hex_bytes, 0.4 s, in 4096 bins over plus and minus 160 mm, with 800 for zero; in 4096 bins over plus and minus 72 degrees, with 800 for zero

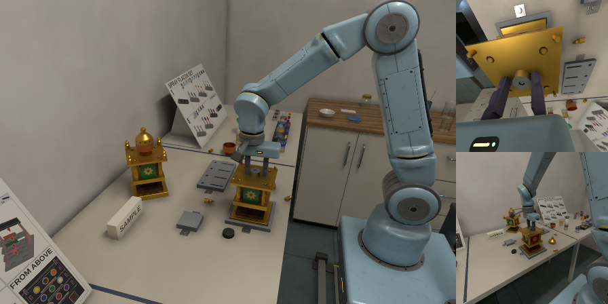R 76 437 735, 2 100 0, -97 2 22, 36. Base. Camera 590, 2 46 89, 100 -3 0

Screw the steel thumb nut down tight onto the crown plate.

89C7C38038057E82AB7FA800800800
